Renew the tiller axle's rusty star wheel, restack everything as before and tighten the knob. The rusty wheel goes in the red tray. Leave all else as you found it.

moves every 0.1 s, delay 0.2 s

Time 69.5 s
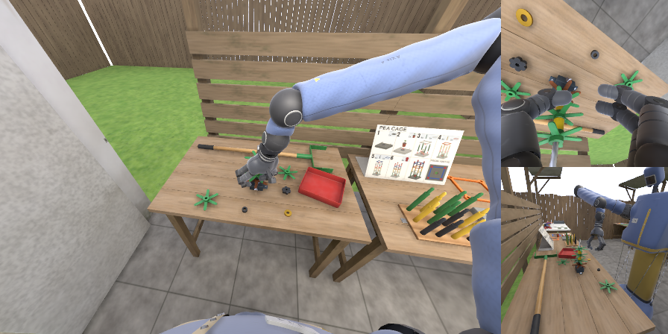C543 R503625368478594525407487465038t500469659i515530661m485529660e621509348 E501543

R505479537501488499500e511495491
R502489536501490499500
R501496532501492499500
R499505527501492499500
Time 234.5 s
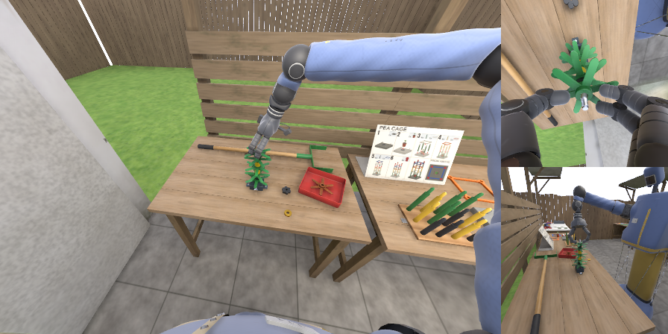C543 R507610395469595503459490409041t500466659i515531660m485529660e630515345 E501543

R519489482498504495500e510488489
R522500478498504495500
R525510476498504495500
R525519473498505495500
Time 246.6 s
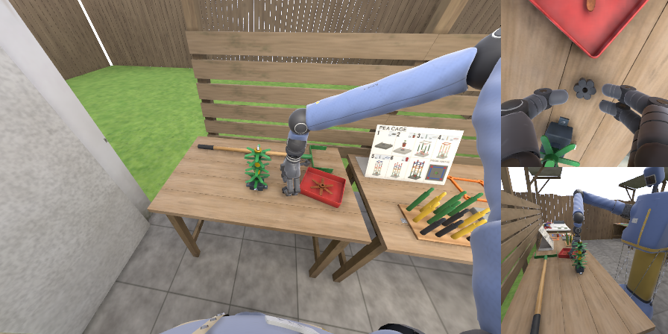C543 R544660386500600500513500401051t500462661i515537663m485536664e627517347 E501543

R499515499500507500500
R499516500500503500500t500505498i500496497m500496497e502521504
R499514499t500513498i500488497m500489497e503520503
R499508499t500512498i500488497m500489497
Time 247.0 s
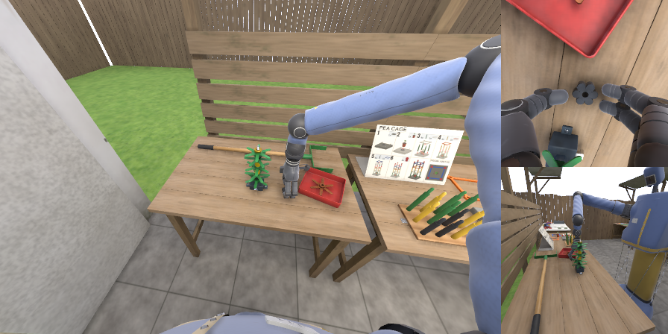C543 R544666386500600499502499400051t500462661i515537663m485536664e627521349 E501543

R499503499i500490499m500491499
Rt500506498i500498498m500498498
Rt500511495i500496497m500495497
Rt500516493i500492496m500492496
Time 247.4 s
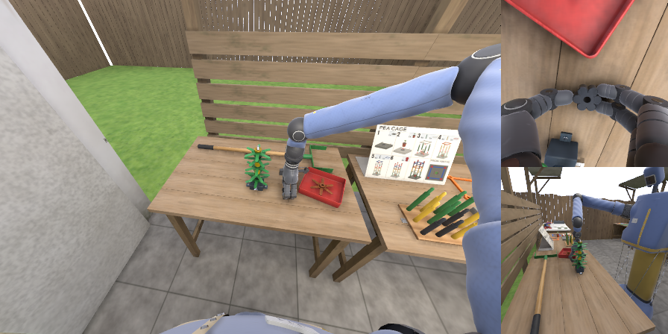C543 R544669386500600499501499400034t500471660i515528661m485528661e628526349 E501543

Rt500516493i500489496m500489496
hold
Rt500514494
hold
hold
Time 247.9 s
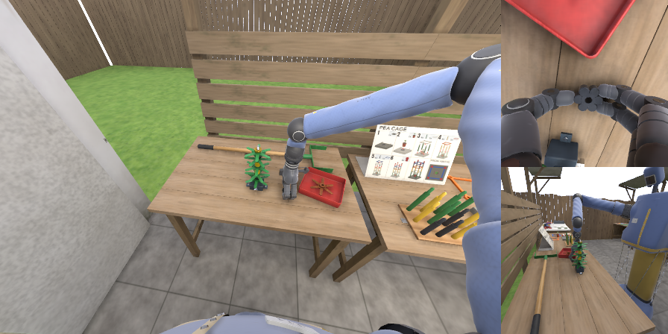C543 R544669386500600499501499400032t500474659i515529660m485529660e628526349 E501543

R499495499
R499490499
R500480499500499500500
R500470499500497500500
R499458500500493500500
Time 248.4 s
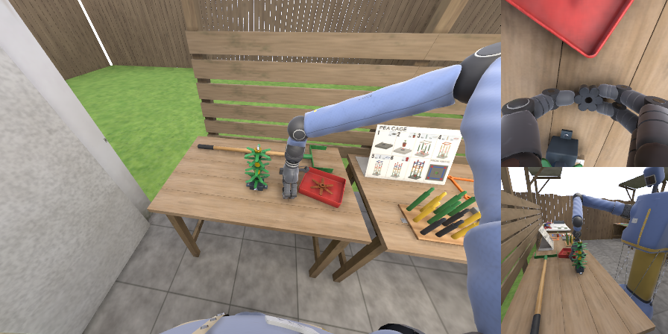C543 R544667386500600500501500400032t500474659i515529660m485529660e628525349 E501543

R498448501500489500500e503467488
R498443501500486499500e500462487
R497442502500484499500e498463487
R495446503499482500500e497468488
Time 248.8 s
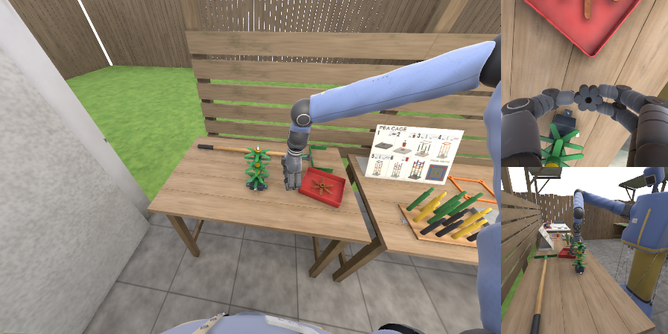C543 R544649387499600500514500401032t500474659i515529660m485529660e630515345 E501543

R495451504499481500500e496471489
R494458504499480500500e494475491
R493463504500480500500e493478493
R492469504500481500500
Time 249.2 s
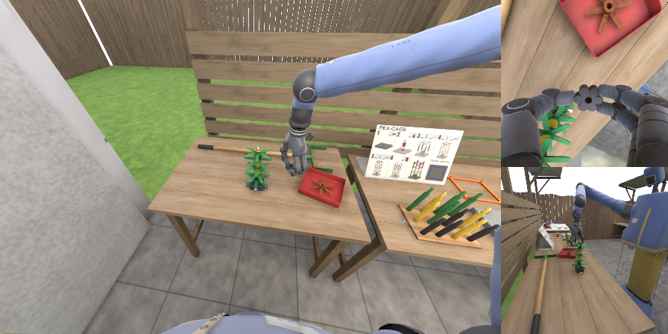C543 R543629388500600500536500407032t500474659i515529660m485529660e629500339 E501543

R491474504500481500500
R490478504500481500500
R489480504500481500500
R488482504500481499500
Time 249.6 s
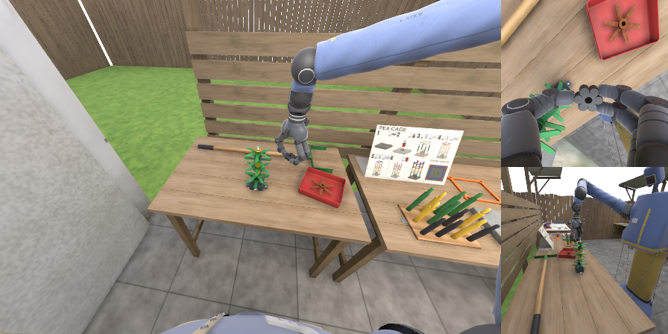C543 R539615390500600500564500423032t500474659i515529660m485529660e626491336 E501543

R488484503500481500500e486487500
R487485502500480500500
R487486502500481500500
R486487502500481500500
